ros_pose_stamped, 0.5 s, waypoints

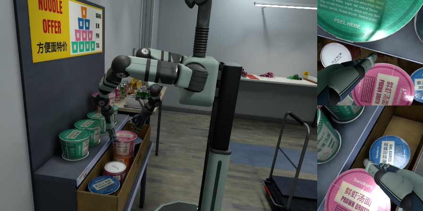R 390 -13 267, 58 63 -51, 10 -68 -72, 37, tips 57 74 72, 28 119 83, 4 127 88, -19 120 84. L 451 28 280, -42 -78 -47, -7 -49 87, 34, tips 58 -74 73, 28 -116 86, 5 -124 92, -19 -119 84. Base. Camera 108 1176 773, 10 -95 -29, -99 -13 7
right_pose: {position: {x: 0.3897, y: -0.0132, z: 0.2670}, orientation: {x: -0.866, y: 0.078, z: -0.302, w: 0.391}}
right_gripper: {position: 0.0366}
right_thumb: {thumb_x: 0.0574, thumb_y: 0.0737, thumb_z: 0.0725}
right_index: {index_x: 0.0285, index_y: 0.1187, index_z: 0.0833}
right_middle: {middle_x: 0.0045, middle_y: 0.1271, middle_z: 0.0881}
right_ring: {ring_x: -0.0186, ring_y: 0.1195, ring_z: 0.0839}
left_pose: {position: {x: 0.4505, y: 0.0282, z: 0.2803}, orientation: {x: 0.846, y: -0.137, z: -0.170, w: 0.486}}
left_gripper: {position: 0.0338}
left_thumb: {thumb_x: 0.0581, thumb_y: -0.0736, thumb_z: 0.0727}
left_index: {index_x: 0.0279, index_y: -0.1163, index_z: 0.0861}
left_middle: {middle_x: 0.0050, middle_y: -0.1239, middle_z: 0.0915}
left_ring: {ring_x: -0.0191, ring_y: -0.1191, ring_z: 0.0838}
base: {forward: 0.0000, left: 0.0000, turn_left: 0.000}

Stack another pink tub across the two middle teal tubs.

right_pose: {position: {x: 0.3935, y: -0.0016, z: 0.2432}, orientation: {x: -0.867, y: 0.081, z: -0.300, w: 0.390}}
right_gripper: {position: 0.0266}
right_thumb: {thumb_x: 0.0570, thumb_y: 0.0740, thumb_z: 0.0722}
right_index: {index_x: 0.0271, index_y: 0.1081, index_z: 0.0924}
right_middle: {middle_x: 0.0045, middle_y: 0.1138, middle_z: 0.0985}
right_ring: {ring_x: -0.0172, ring_y: 0.1056, ring_z: 0.0953}
left_pose: {position: {x: 0.4456, y: 0.0176, z: 0.2566}, orientation: {x: 0.846, y: -0.142, z: -0.169, w: 0.485}}
left_gripper: {position: 0.0270}
left_thumb: {thumb_x: 0.0580, thumb_y: -0.0737, thumb_z: 0.0727}
left_index: {index_x: 0.0271, index_y: -0.1111, index_z: 0.0903}
left_middle: {middle_x: 0.0050, middle_y: -0.1187, middle_z: 0.0958}
left_ring: {ring_x: -0.0174, ring_y: -0.1076, ring_z: 0.0944}
base: {forward: 0.0002, left: -0.0007, turn_left: 0.000}
